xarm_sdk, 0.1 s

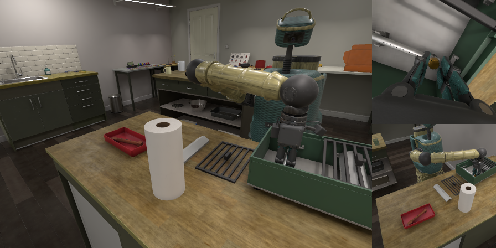R 714 194 93, 1 0 -100, 98 20 1, 27. Camera 1271 288 453, -69 -60 -39, -64 76 -4
arm.set_servo_cartesian([714.3, 193.6, 93.0, 179.6, 0.0, 101.4])
arm.set_gripper_position(208)

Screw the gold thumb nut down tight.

arm.set_servo_cartesian([713.6, 193.3, 87.8, 179.7, 0.0, 101.3])
